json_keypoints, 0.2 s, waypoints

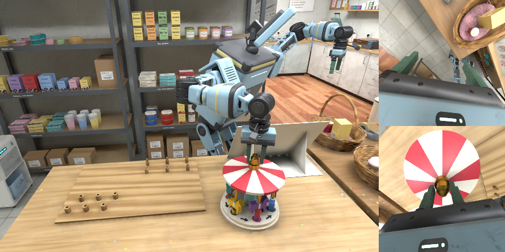R 462 -543 237, -1 0 -100, -85 -53 1, 36. L 421 418 379, 0 0 -100, 0 -100 0, 110. Base. Camera 808 -1224 727, -63 64 -44, 72 69 -2
{"right": {"points": [463.3, -542.6, 356.5, 486.1, -528.2, 236.3, 438.7, -557.5, 236.7]}, "left": {"points": [421.5, 418.0, 499.5, 421.5, 352.9, 379.5, 421.5, 482.9, 379.4]}, "base": [0.0, 0.0, 0.000]}

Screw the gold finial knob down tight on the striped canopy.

{"right": {"points": [462.9, -541.9, 356.8, 476.9, -518.9, 236.6, 447.6, -566.3, 237.0]}, "left": {"points": [422.0, 417.7, 500.2, 422.1, 352.7, 380.2, 422.0, 482.7, 380.2]}, "base": [-0.2, -0.2, 0.000]}
